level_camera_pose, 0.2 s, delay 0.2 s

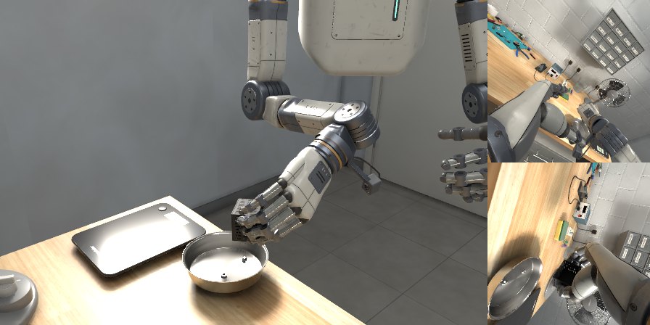R 15 365 602, -83 54 13, -8 12 -99, 47, tips 15 14 124, 20 78 125, 4 75 126, -12 73 122, -27 73 109. L 279 235 574, -92 22 33, 33 -5 94, 96, tips 15 12 123, 21 -106 124, 4 -106 125, -13 -107 122, -28 -104 102. Camera 506, 0 40 92, 100 1 0
R504591400417554513492512401047t500500500i500500500m500500500r500500500l500500500 L570559393408522533533495594096t500500500i500500500m500500500r500500500l500500500

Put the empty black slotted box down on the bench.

R508592397435575509487501401033t499515498i500493499m500493498r500498500
